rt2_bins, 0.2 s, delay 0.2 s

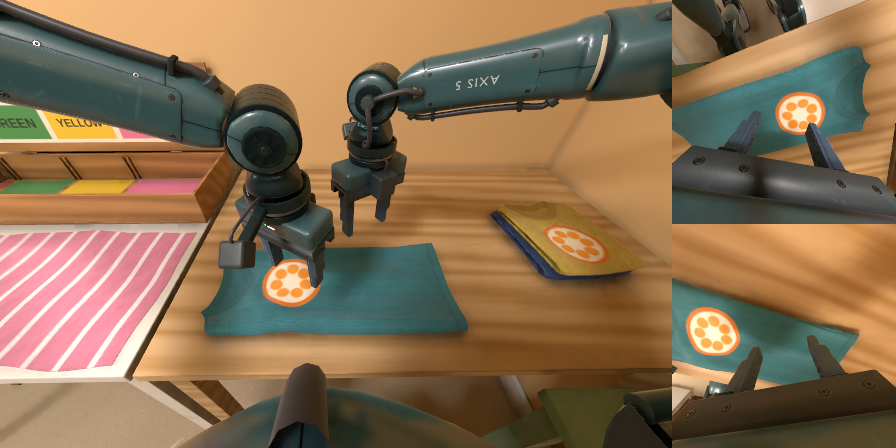R 448 -94 108, 0 -1 -100, 44 -90 0, 63. L 354 27 110, 7 -2 -100, 59 81 2, 63. Base. Head -6 41. Camera 113 -8 402, 75 -7 -66, -10 -100 0

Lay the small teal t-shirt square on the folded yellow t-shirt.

0 128 137 125 128 128 101 109 122 120 124 126 127 154 108 128 128 128 128 128
